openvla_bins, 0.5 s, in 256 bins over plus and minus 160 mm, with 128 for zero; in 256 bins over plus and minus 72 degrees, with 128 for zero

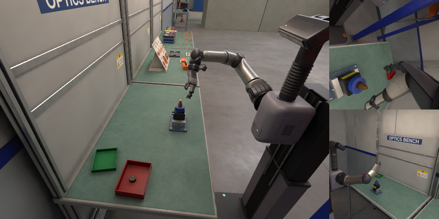R 126 -101 994, -41 71 58, 11 67 -74, 81, tips 13 -11 103, 20 89 104, 5 90 105, -8 34 55. Base. Camera 710, 3 -83 -56

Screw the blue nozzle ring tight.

done
